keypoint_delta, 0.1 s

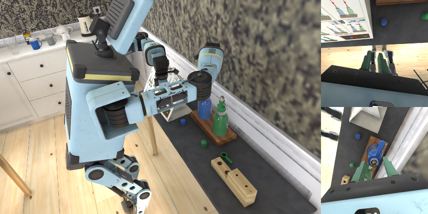R 182 674 1062, -12 99 8, 51 -1 86, 48. L -57 722 1052, 0 100 1, 12 1 -99, 20. Base. Camera 941, -7 61 79, 99 11 0

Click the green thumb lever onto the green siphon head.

R500497500499501499499501499 L500500500 B500500500
